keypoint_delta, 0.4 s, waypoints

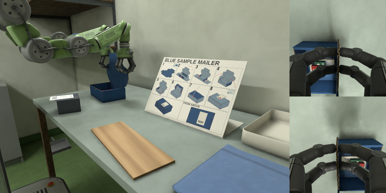R -117 174 1155, 1 100 0, -84 1 -54, 0, tips 19 -9 131, 18 8 131, -18 8 131, -18 -8 132. L -269 173 1393, 0 100 0, 84 0 54, 0, tips 18 9 132, 18 -8 131, -18 -8 131, -18 9 131. Base. Camera 1141, -1 27 96, 100 2 0

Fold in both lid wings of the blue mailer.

R499500499496501496502501502t500513489i500477482m500477483r500524482 L498501499503500503497500495t500487489i500523482m500522484r500477483 B500500500
